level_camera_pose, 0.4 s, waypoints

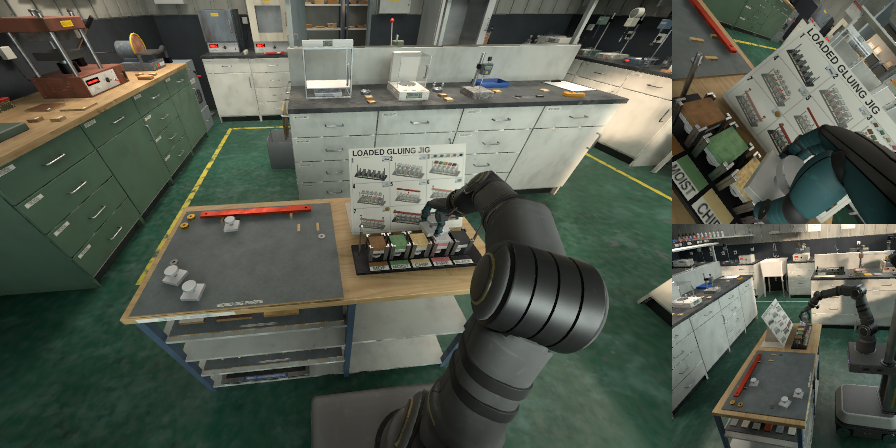R 269 470 518, 0 100 0, -24 0 97, 45, tips 13 10 105, 17 67 106, 3 67 105. Base. Camera 632, 0 67 75, 100 0 0
R567618380500600500476500597045t500500500i500500500m500500500 B500500500

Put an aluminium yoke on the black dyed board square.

R594622390500600500487499599030t500518497i500488499m500494499
